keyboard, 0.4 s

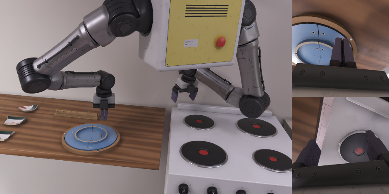R 215 564 1373, -11 98 18, 91 3 41, 94. L -159 611 1226, 0 100 0, 99 0 11, 3. Base. Camera 678, 2 38 92, 100 -5 0

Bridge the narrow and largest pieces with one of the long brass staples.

L> d39 f12 s64 q8 x3
